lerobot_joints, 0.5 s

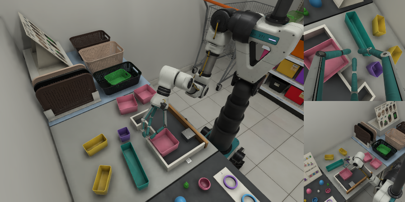R joints 12 1 -12 126 5 -99 85, 577 -156 110, 59 16 -79, 32 -95 4, 23, tips 0 -18 199, 15 9 200, -16 9 200. Torso joints 390. Base. Camera 901 223 829, -48 -52 -70, -73 68 0
{"j1.pos": 11.7, "j2.pos": 0.9, "j3.pos": -11.6, "j4.pos": 126.4, "j5.pos": 4.8, "j6.pos": -98.7, "j7.pos": 85.3, "grip.pos": 13, "thumb_x.pos": 0.0, "thumb_y.pos": -18.0, "thumb_z.pos": 199.4, "index_x.pos": 15.3, "index_y.pos": 9.2, "index_z.pos": 199.5, "middle_x.pos": -15.8, "middle_y.pos": 9.3, "middle_z.pos": 199.8, "t1.pos": 390.0, "forward.pos": 0.0, "left.pos": 0.0, "turn_left.pos": 0.0}

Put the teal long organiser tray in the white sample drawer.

{"j1.pos": 27.3, "j2.pos": 9.8, "j3.pos": -5.7, "j4.pos": 106.1, "j5.pos": 36.1, "j6.pos": -99.0, "j7.pos": 60.9, "grip.pos": 13, "thumb_x.pos": 0.0, "thumb_y.pos": -18.0, "thumb_z.pos": 199.4, "index_x.pos": 14.9, "index_y.pos": 9.8, "index_z.pos": 199.6, "middle_x.pos": -15.8, "middle_y.pos": 9.2, "middle_z.pos": 199.8, "t1.pos": 390.0, "forward.pos": 0.0, "left.pos": 0.0, "turn_left.pos": 0.0}
